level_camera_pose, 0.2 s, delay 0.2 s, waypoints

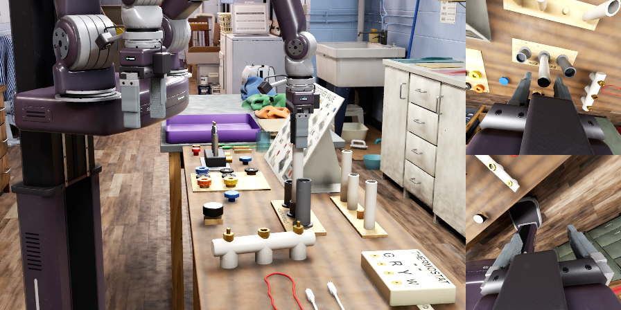R -159 206 1165, 0 100 0, -32 0 -95, 94. L 157 330 1527, 1 100 0, 11 0 -99, 48. Base. Camera 527, 0 23 97, 100 0 0
R460551541500600500468500405094 L539583632501600500511500401048 B500500500

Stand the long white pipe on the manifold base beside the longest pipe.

L554580644501600499510499401048 B501500500
